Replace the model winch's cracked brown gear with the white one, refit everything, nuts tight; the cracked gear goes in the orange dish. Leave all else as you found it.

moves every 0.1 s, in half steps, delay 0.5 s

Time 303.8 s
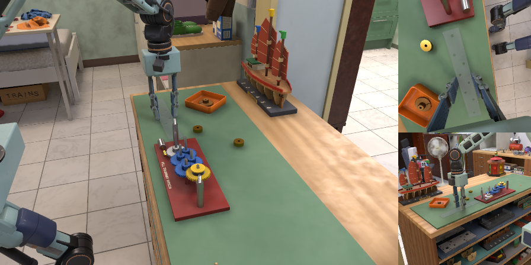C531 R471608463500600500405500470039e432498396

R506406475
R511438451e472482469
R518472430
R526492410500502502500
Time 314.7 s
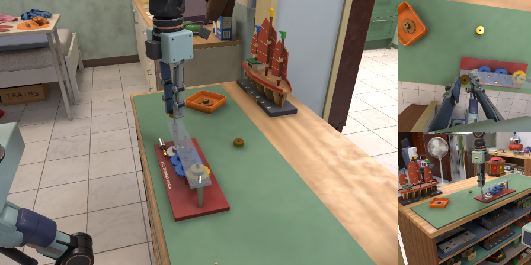C531 R482586424500600500560500420024e425501358

R500500500
hold
hold
hold
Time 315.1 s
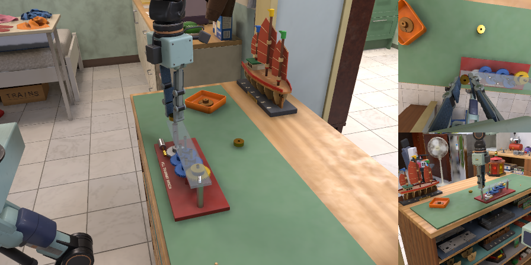C531 R482588424500600500560500420024e426501358

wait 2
R500500500500546500500
R500500500500594500500
R500500500500612500500
R500500500500610500500
R500500500500610500500
R500500502500612498500e478474537
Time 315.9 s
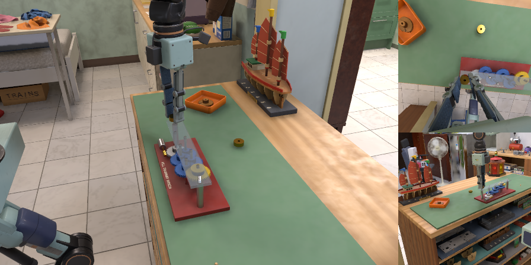C531 R482588424500600500549500413024e425500359

R500500502498612498500
R500500502500612500500
R500500502500612500500
R500500502500612500500
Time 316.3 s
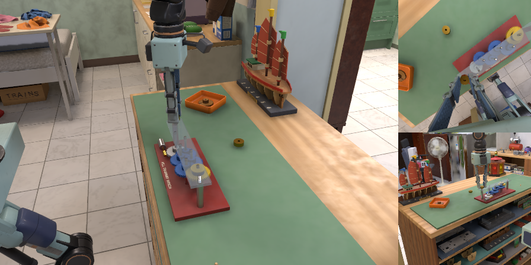C531 R482588423500600500469500405024e420492367

R501500504500612500500
R503500504498610500500
R503500504498610500500e492492524
R503500504500614498500
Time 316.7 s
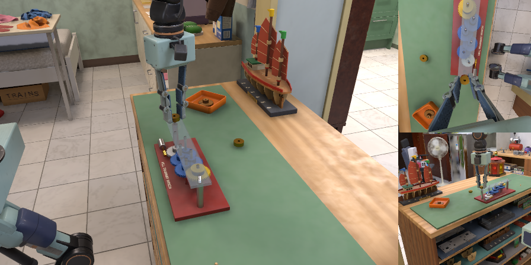C531 R482588423500600500408500460024e415487375

R503500504500612498500
R505500503500610498500
R505500503500614498500
R505500503500612498500
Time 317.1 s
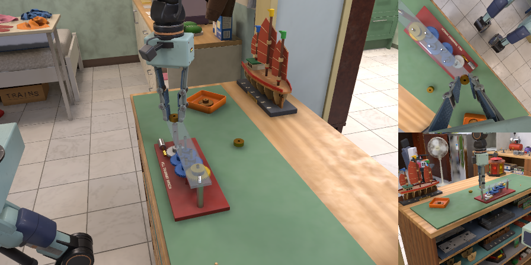C531 R482589423499600499409500541024e413485382

R505500503498612498500
R504500501498610498500e496496513
R504500501500614498500
R504500501500612498500
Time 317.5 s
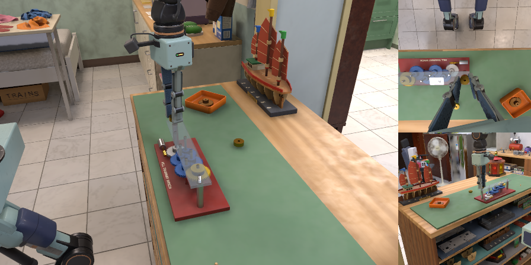C531 R481589423499600500470500595024e411483387

R504500501498612498500
R504500501498612498500
R504500501498612498500
R504500501500612498500
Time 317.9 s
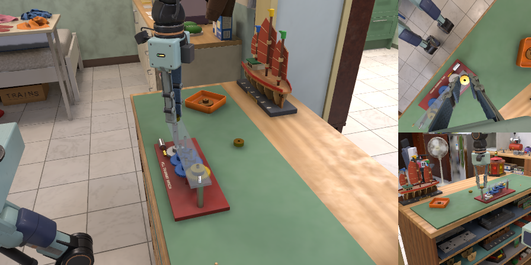C531 R481589424499600501551500586024e409482390

R504500501500614498500
R504500501498610498500
R504500501498610498500e498500509
R504500501500606498500
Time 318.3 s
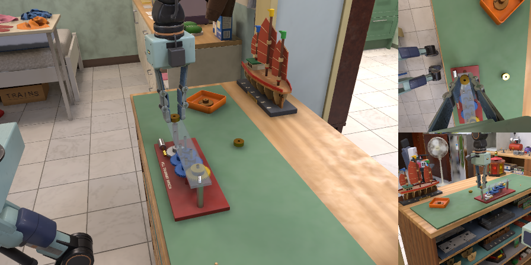C531 R482589424499600500598500521024e408482395

R504500501500564498500
R502500502500524498514
hold
hold
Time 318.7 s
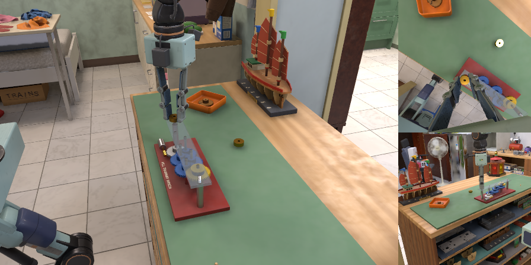C531 R482589424500600500580500440024e407481397

hold
R500500500500492500500
R500500500500452502500
R500500498500410502500
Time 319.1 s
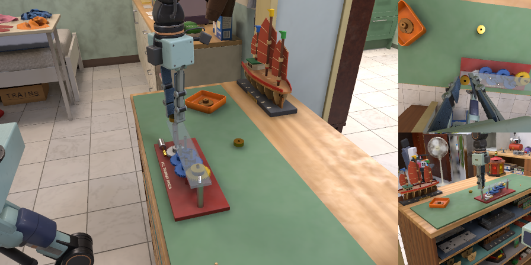C531 R482589424501600500559500419037e406481398

R500500500500392500500
R500500500500390500500
R500500500500388500500
R500502500500388500500
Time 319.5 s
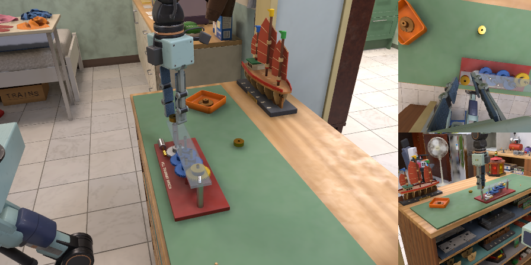C531 R482589424500600500571500429038e407481398

R500500498500386500500
R500500500500388502500e508504478
R500500500500388502500
R500500500502388500500
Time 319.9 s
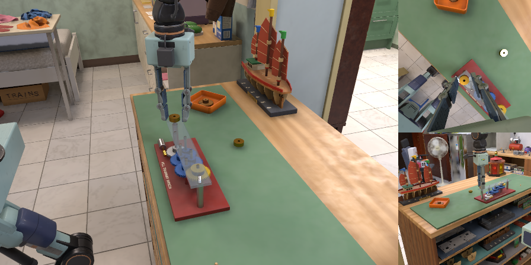C531 R482589424500600500600500503038e408482395

R500500500502388500500
R500500500500386500500
R500500500500386500500
R498500500500388500500e510506476
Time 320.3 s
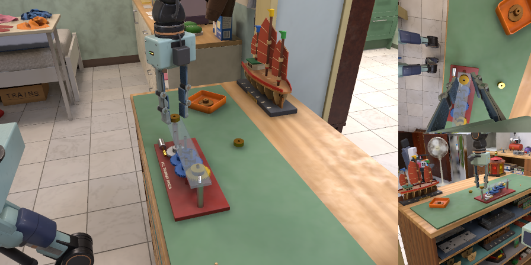C531 R482589424500600500565500576038e409482392

R500500498500390500500
R500500498500390502500
R498500500500388502500
R500500502500386500500
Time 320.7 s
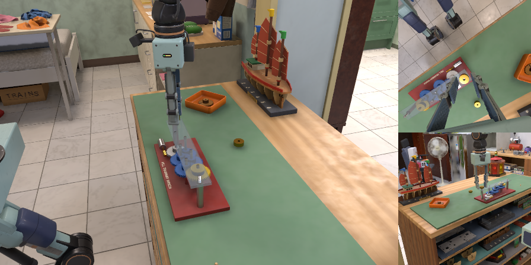C531 R482589424500600500486500599038e410483388

R500500500500388500500e513510471
R500502500500388500500
R500500498500388500500
R500500500500388500500
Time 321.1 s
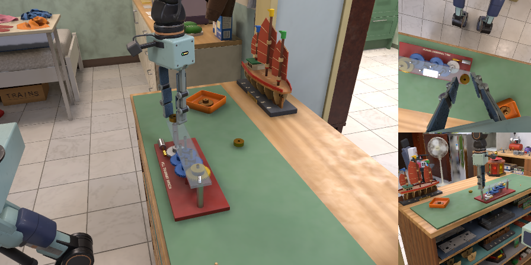C531 R482589424500600500417500556038e412484383

R500500500500388500500e519520462
R500502500500388502500
R500502500500390502500
R500500500500388500500
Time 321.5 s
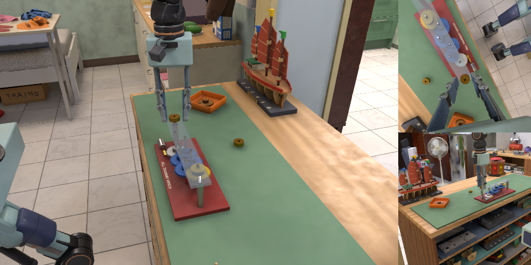C531 R482589424500600500403500476038e415486377

R500500500502388500500
R498500500500388500500e525534457
R498500500500386500500
R500500500500394500500
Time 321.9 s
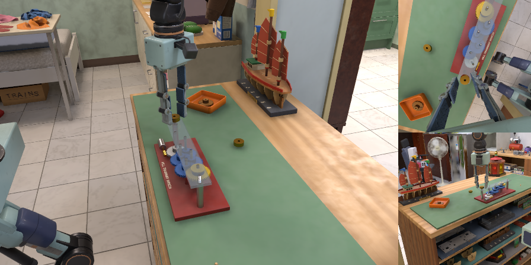C531 R482589424500600500453500412038e419491369

R500500500500436502500
R500502500500476502500
R500502500500496500500
R500500500
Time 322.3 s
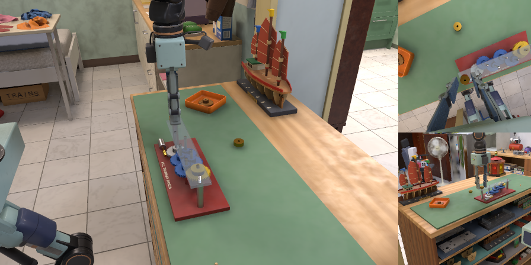C531 R482589424501600500534500406038e424498360

R500500500500502500477
hold
hold
hold
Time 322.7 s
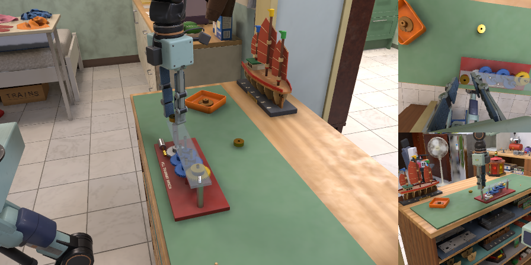C531 R482589423500600500560500420038e426501357

hold
hold
R500500500500508500500
R500500500500546500500
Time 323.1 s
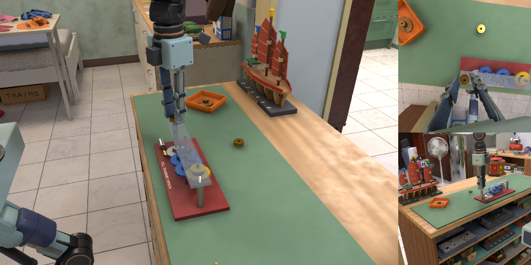C531 R482589423500600500560500420025e426501358

R500500500500588500500
R500500500500608500500
R500500500500612500500
R500500502498614500500
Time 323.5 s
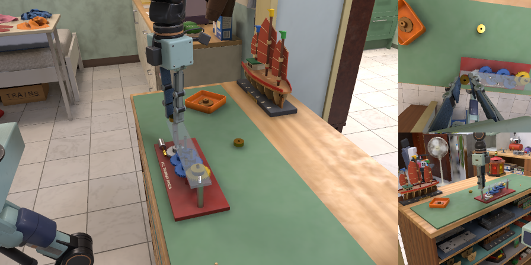C531 R482589423500600500558500418024e426501358

R500500502498612500500e481476538
R500500502498612498500
R500500502498612498500
R500500502498610500500
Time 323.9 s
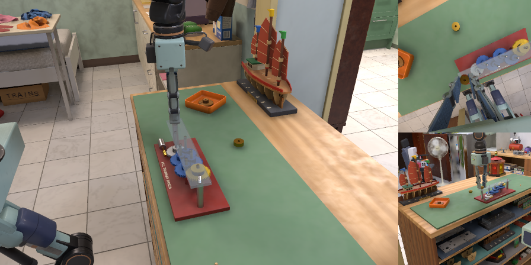C531 R482589423500600501488501401024e421493365

R500500502500612500500
R500500502500612500500
R502500502500612500500e491490526
R502500502498612500500
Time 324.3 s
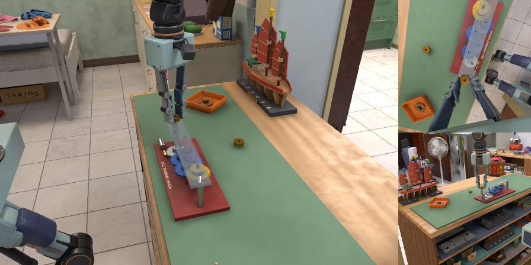C531 R482589423500600500418500442024e416488373

R503500504498612500500
R503500504500610498500
R502500502500612498500
R502500502500612498500e493496518
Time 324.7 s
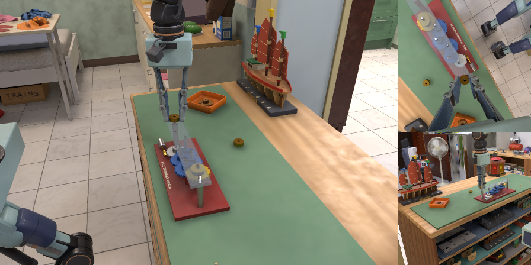C531 R482589423500600500402500522024e413485380

R504500501498610498500
R504500501498612498500
R504500501498614498500
R504500501500612498500
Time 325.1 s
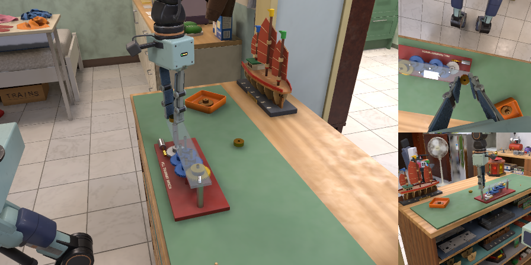C531 R482589423499600500451499587024e411483386

R504500501498610498500
R504500501498610498500
R504500501500612498500
R504500501500612498500e496498511
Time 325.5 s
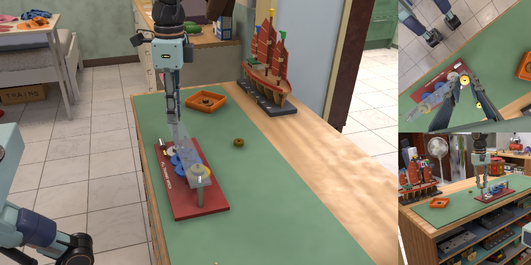C531 R482589424499600500532500595024e410482390

R504500501498610498500
R504500501498612498500
R504498501500614498500
R504498501500614498500
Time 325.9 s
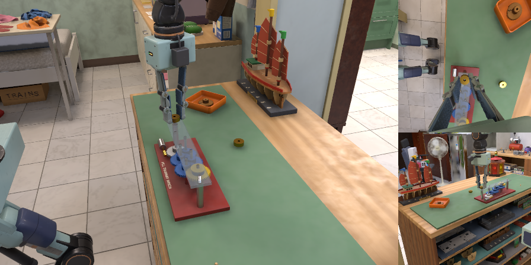C531 R482589424499600501592500539024e408482394

R504498501500606498500
R504498501500566498500
R504498501500524498514
hold
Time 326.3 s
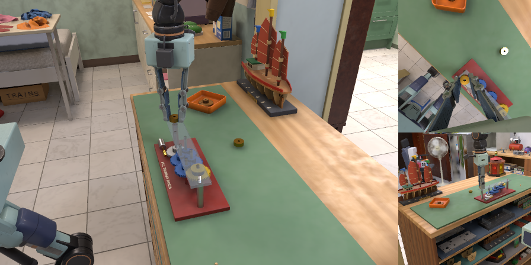C531 R482589424500600500591501459024e407481397

hold
R498502500
R498502500498492500500
R500502500498452500500
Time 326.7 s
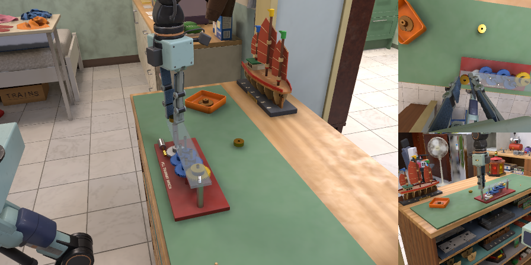C531 R482589424500600501559501419025e406481399

R500500498500410500500
R500500498500392502500e506502479
R498500500500388502500
R500502500500388500500
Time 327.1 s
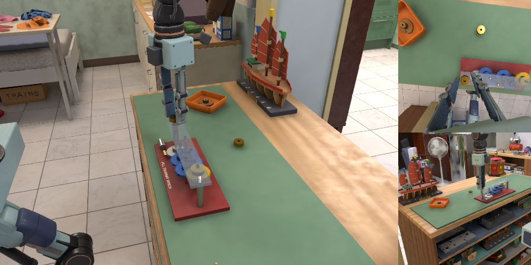C531 R482589424501600500561500421038e406481399

R500500500502390500500
R500500500500388502500
R500500500500386502500
R500500500500388500500
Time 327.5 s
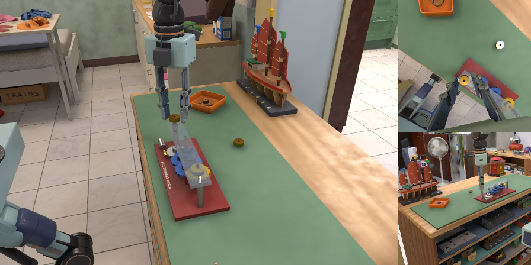C531 R482589424500600500599500483038e408482396

R500500500502388500500e506502479
R500500500500390500500
R500500498500390500500
R498500500500388502500
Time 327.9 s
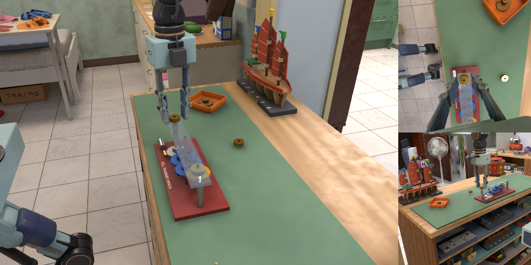C531 R482589424499600500579500562038e409482393

R500500500500388502500e510506476
R500500500500386500500
R500500500500388500500
R500500500500390500500
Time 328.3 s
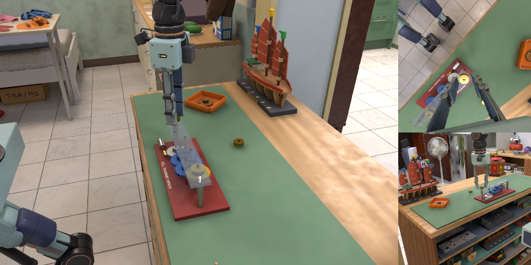C531 R482589424500600500507500600038e410483389

R500500500500388502500e511510472
R498500498500388502500
R500500500500388500500
R500500500500388500500
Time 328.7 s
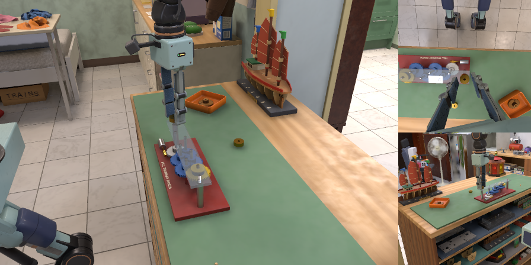C531 R482589424500600500430500572039e412484384

R500502500500388500500e517516462
R500502500500386500500
R500500498500388502500
R500500500500388502500
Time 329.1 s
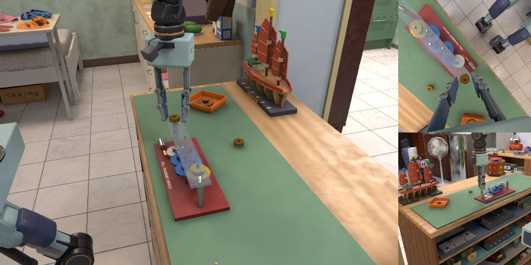C531 R482589424500600499400500497038e414486379

R500500500502388500500
R500500500500388500500
R500500500500388500500e527536458
R500502500500388502500
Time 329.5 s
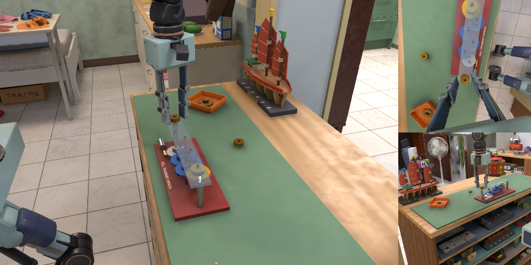C531 R482589424500600499435500424038e418489371

R500502498500396502500
R500500502500434500500
R500500500500476500500
hold
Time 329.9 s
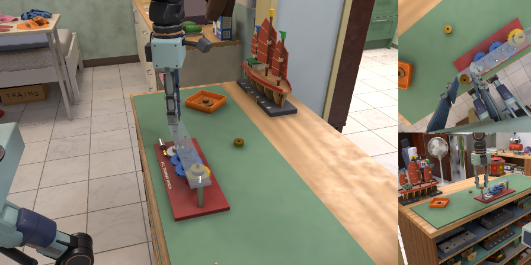C531 R482589424501600500514500401038e422496363

hold
R500500502500500500477
hold
R500500500
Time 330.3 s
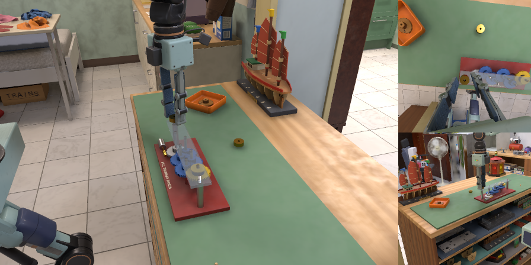C531 R482589424500600500560500420038e426501358

hold
hold
hold
R500500500500508500500
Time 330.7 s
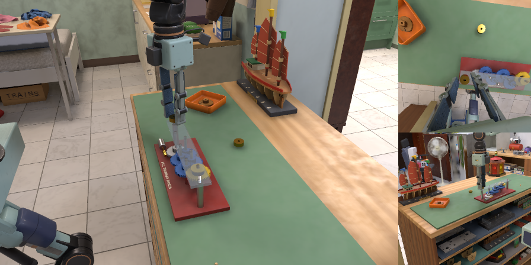C531 R482589424500600500560500420029e426501358

R500500500500548500500
R500500500500590500500
R500500500500608500500
R500500500500610498500
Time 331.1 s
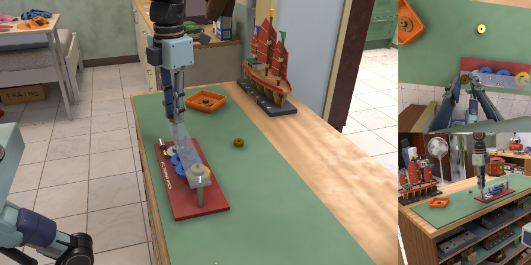C531 R482589424500600500560500420024e426501358

R498500500500610498500e478472537
R500500502498610500500
R500500502498612500500
R500500502500610500500
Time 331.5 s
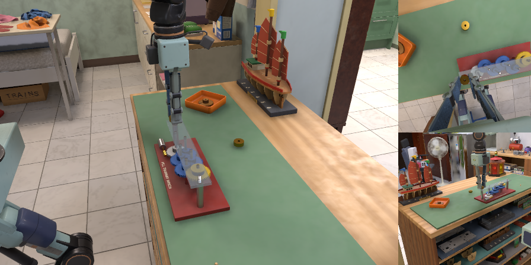C531 R482589423500600500509500400024e422495363

R500500502500612498500
R500500502498612498500
R501500504498612500500
R503500504500610500500e493492526
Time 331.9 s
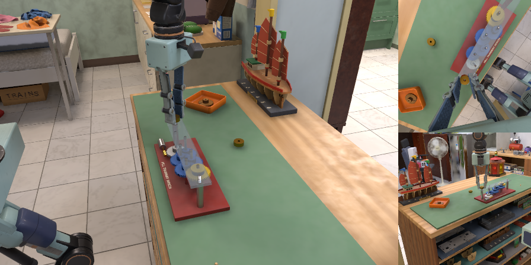C531 R482589423500600500433500426024e418489371

R503500504500612500500
R503500504500612500500
R503500504500612498500
R503500504500612498500
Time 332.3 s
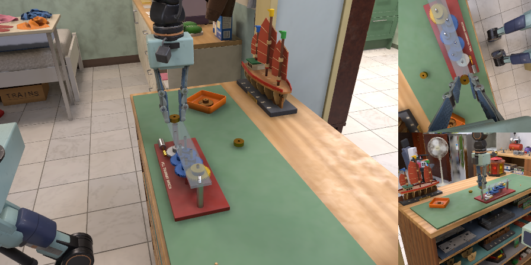C531 R482589423500600500400500500024e414485379

R505500503500610498500
R505500503500612498500e495496517
R505500503498612498500
R504500501498610498500
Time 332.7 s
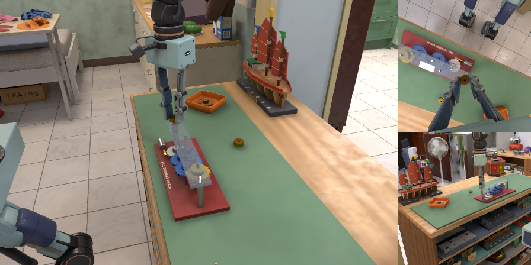C531 R481589423499600500433500575024e411484385

R504500501500612498500
R504500501500612498500
R504500501498612498500
R504500501498612498500
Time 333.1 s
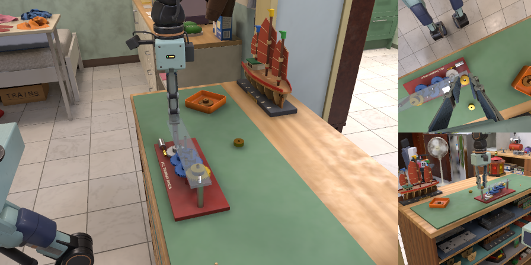C531 R481589424499600500510500600024e410483389

R504500501498612498500
R504500501500612498500e498500509
R504500501500612498500
R504500501500606498500
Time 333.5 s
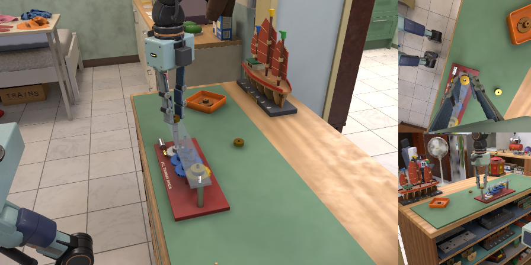C531 R482589424499600501580500560024e408482393

R504500501500580498500
R504500501498548498500
R504500501498534500500
R502500502500532500500
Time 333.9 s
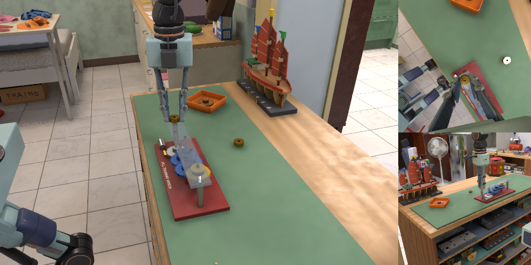C531 R482589424500600501598500480024e408482396

R502500502500530498500
R502500502500530498500
R502500502500532498500
R502500502500532498500
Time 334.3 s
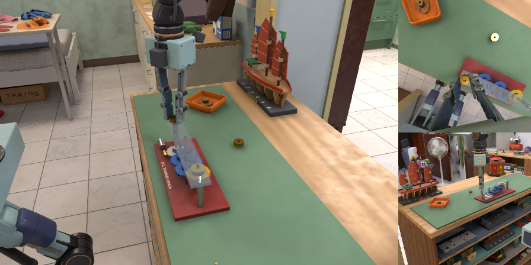C531 R482589424499600500579500439024e407482398

R502500502500530498500
R502500502500530500500
R502500502500524500500
R502500502500514500500
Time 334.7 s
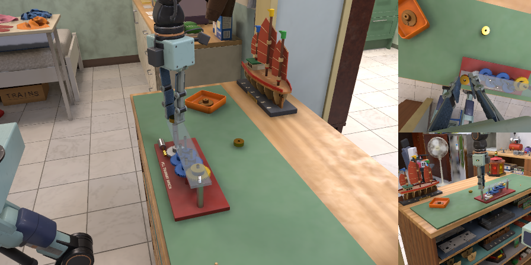C531 R482589424500600500562500422024e407481399

R500500500500500500500
hold
hold
hold
